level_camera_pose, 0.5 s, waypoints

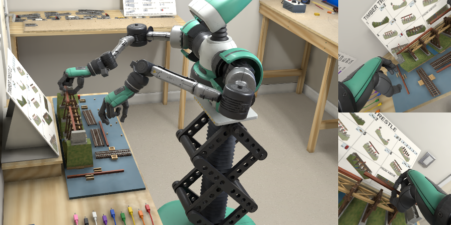R -377 814 1718, -43 89 -14, -87 -45 -19, 0, tips 18 36 107, 19 54 108, 7 45 63, -10 42 56, -22 42 51. L -148 778 1443, 0 100 1, 96 0 29, 38, tips 15 -20 124, 24 -73 125, 6 -73 125, -10 -40 66, -21 -39 59. Base. Camera 981, 3 46 89, 100 -6 0
R406704680457589486413455481000t500500500i500500500m500500500r500500500l500500500 L463695611500600501596500529038t500500500i500500500m500500500r500500500l500500500 B500500500

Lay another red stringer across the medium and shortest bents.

R406707680458590486413456478000t503523485i505479484 Ll501500500
